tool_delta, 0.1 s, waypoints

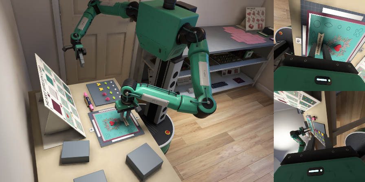R -269 721 1145, 39 44 -81, -18 90 40, 31. L 41 782 745, 0 100 0, -90 0 -44, 23. Base. Camera 1666, 9 62 78, 99 -14 0

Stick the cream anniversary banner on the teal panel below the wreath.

R500500500500501499500 L500511498499500500500 B500500500
